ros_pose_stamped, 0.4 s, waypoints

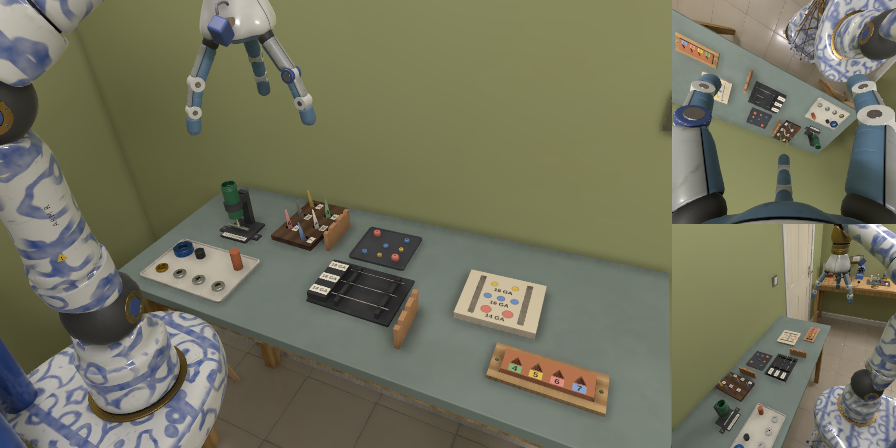R 264 -188 1371, 0 0 -100, 0 100 0, 142, tips 0 -82 147, 71 41 147, -71 41 147. Base. Camera -197 -608 1589, 69 47 -56, 51 -86 -10
pose: {position: {x: 0.2640, y: -0.1880, z: 1.3706}, orientation: {x: 0.000, y: 1.000, z: 0.000, w: 0.000}}
gripper: {position: 0.1421}
thumb: {thumb_x: 0.0000, thumb_y: -0.0818, thumb_z: 0.1467}
index: {index_x: 0.0707, index_y: 0.0408, index_z: 0.1467}
middle: {middle_x: -0.0707, middle_y: 0.0408, middle_z: 0.1467}
base: {forward: 0.0000, left: 0.0000, turn_left: 0.000}

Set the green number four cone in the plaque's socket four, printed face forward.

pose: {position: {x: 0.2641, y: -0.1871, z: 1.3709}, orientation: {x: 0.000, y: 1.000, z: 0.000, w: 0.000}}
base: {forward: 0.0487, left: -0.0702, turn_left: -0.001}
